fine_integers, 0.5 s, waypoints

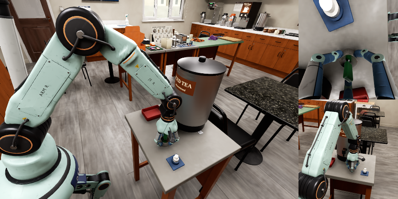R 459 -64 821, 1 0 -100, -70 71 -1, 36, tips 0 -25 146, 23 13 146, -23 13 146. Camera 211 -436 1365, 32 76 -57, 93 -37 3
45883,-6419,82054,-11837,28989,-130,3596,0,-2531,14630,2302,1326,14603,-2264,1292,14635

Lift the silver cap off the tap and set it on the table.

45893,-6408,81888,-11799,28931,-143,5323,0,-3467,14635,3106,1793,14646,-3021,1778,14675
